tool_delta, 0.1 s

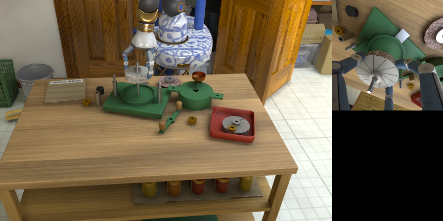R -80 621 1114, -11 98 -14, 99 10 -6, 79, tips 0 -58 146, 22 14 143, -48 32 146. Base. Camera 761, 1 59 81, 100 -2 0

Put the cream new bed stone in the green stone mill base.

R506504540501497500485t499534495i499499500m532460487 B500500500
